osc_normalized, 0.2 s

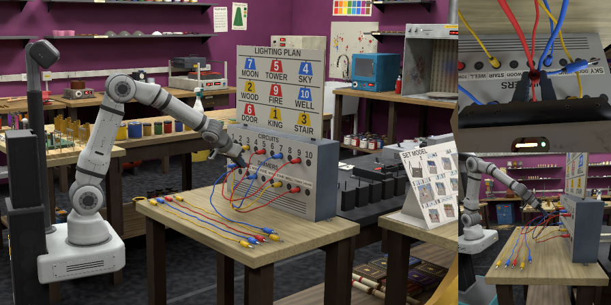R 671 14 1040, 67 26 -70, -36 93 0, 17. Base. Camera -300 -2013 1587, 40 89 -22, 91 -41 0

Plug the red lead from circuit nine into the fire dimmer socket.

[0.106, 0.023, -0.226, 0.002, 0.006, -0.084, 1.00, 0.000, 0.000, 0.000]
